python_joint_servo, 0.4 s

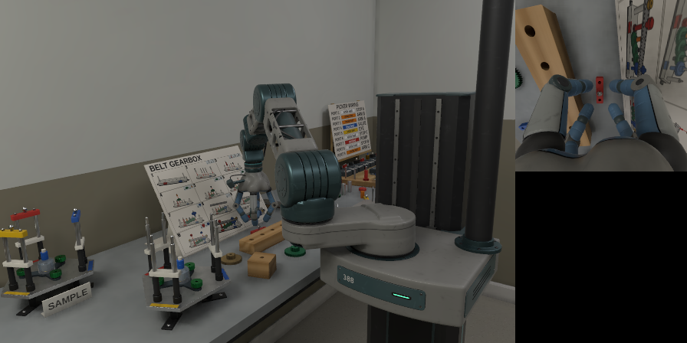R joints 41 83 49 74 0 58 18, -85 -506 56, 0 1 -100, -80 -60 -1, 46, tips 0 -32 158, 32 0 158, 0 32 158, -33 0 157. Torso joints 586. Base. Camera 850 355 492, -72 -65 -22, -66 75 -4
arm.servo_j([0.715, 1.451, 0.855, 1.289, 0.004, 1.005, 0.322])
arm.gripper.move(0.046)
arm.move_thumb(0.000, -0.032, 0.158)
arm.move_index(0.032, 0.000, 0.158)
arm.move_middle(0.000, 0.032, 0.158)
arm.move_ring(-0.033, 0.000, 0.157)
torso.move(0.586)
base.move(0.000, 0.000, 0.000)

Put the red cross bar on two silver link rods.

arm.servo_j([0.716, 1.450, 0.924, 1.300, 0.003, 0.920, 0.323])
arm.move_index(0.033, 0.000, 0.157)
arm.move_middle(0.000, 0.033, 0.158)
